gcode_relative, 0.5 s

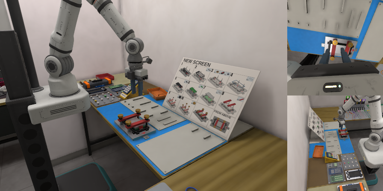R 342 -319 983, 0 0 -100, 25 -97 0, 36. Base. Camera -90 -1068 1305, 49 79 -37, 84 -54 -3

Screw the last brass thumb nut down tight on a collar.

G91 G1 X0.0 Y0.0 Z0.8
